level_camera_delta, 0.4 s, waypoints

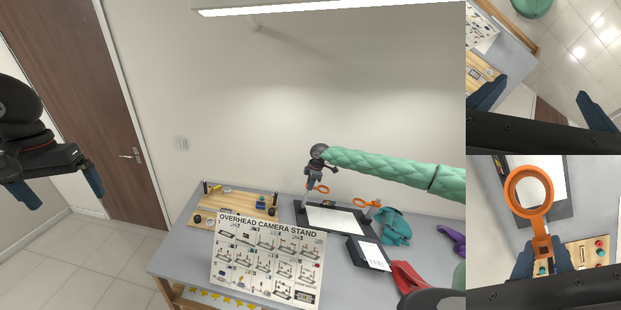R 416 568 645, 0 100 0, -22 0 -97, 27. L -371 258 255, 0 100 0, -96 0 -29, 110. Base. Camera 796, 0 50 87, 100 0 0

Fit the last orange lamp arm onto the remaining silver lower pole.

R500503500500500500473 L500500500500500500500 B500500500
